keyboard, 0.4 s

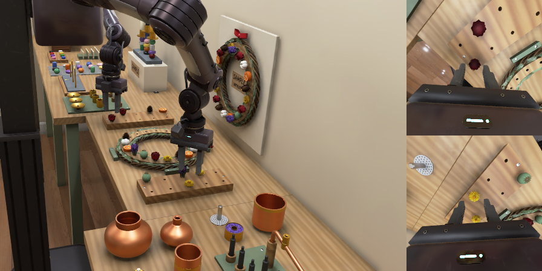R 3 577 1093, 0 100 0, -93 0 37, 42. L -309 585 1549, 0 100 0, 93 0 -37, 38. Base. Camera 664, 3 40 92, 100 -7 0

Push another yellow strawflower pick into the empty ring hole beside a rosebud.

L> f30
